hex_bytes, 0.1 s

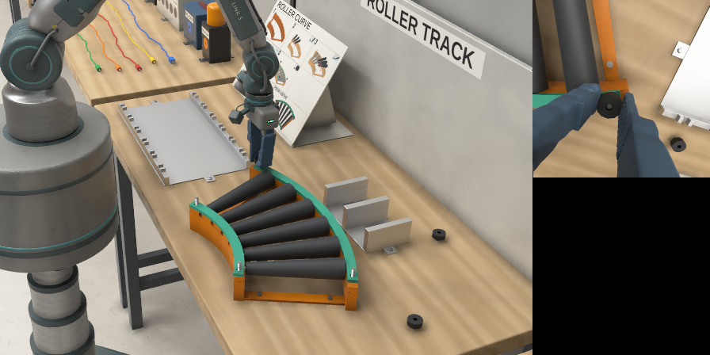R 1 902 1557, -1 100 0, -45 0 89, 26. Base. Camera 1838, 1 52 85, 100 -3 0

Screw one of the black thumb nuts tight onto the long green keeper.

7DB8028007FE801AC9FE3800800800
